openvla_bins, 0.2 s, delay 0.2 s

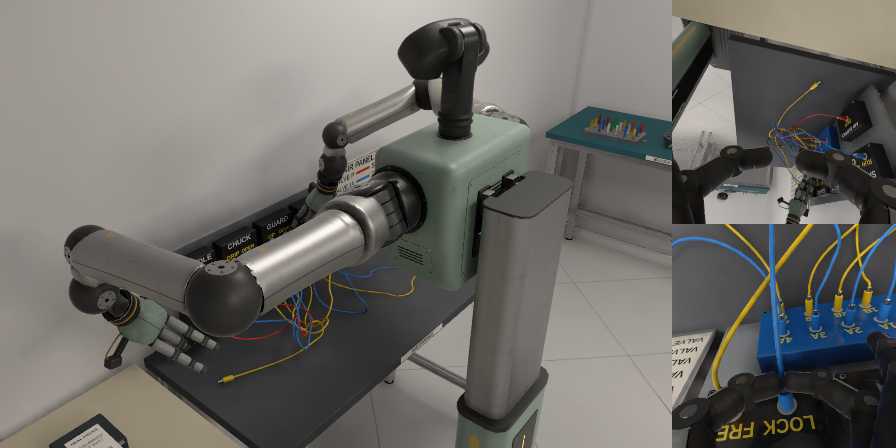R -61 13 1791, -23 76 61, -70 31 -64, 0, tips 0 -10 129, 23 77 145, 0 6 131, -23 77 145. L -315 224 1174, 32 50 80, -84 -24 48, 17, tips 0 18 128, 23 -100 131, 0 -16 131, -23 -100 131. Base. Camera 1077, -2 -88 -47

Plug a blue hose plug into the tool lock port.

128 128 128 128 128 128 11 128 119 131 128 138 122 128 141 133 128 140 121 128 128 128 128 128 128 35 128 128 128 128 128 128 128 128 128 128 128 128 128 128 128
